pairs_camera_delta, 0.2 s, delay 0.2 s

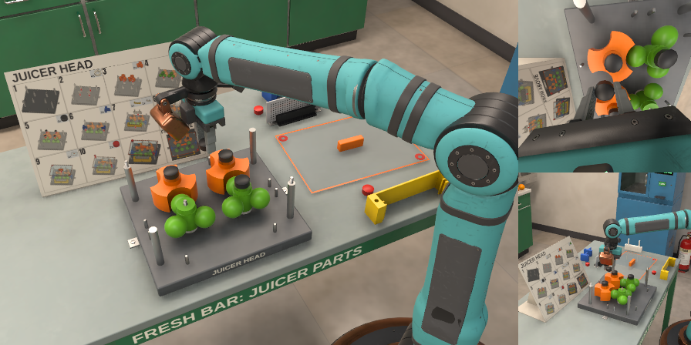R -118 -68 1141, 1 73 69, 55 57 -61, 32. Base. Camera 884, -1 -73 -68

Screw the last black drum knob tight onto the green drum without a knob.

position x=-14 y=+42 z=-38 rotation rx=-0.9 ry=-31.1 rz=-29.8 grip=-16 | base forward=+0 left=+0 turn_left=+0.0
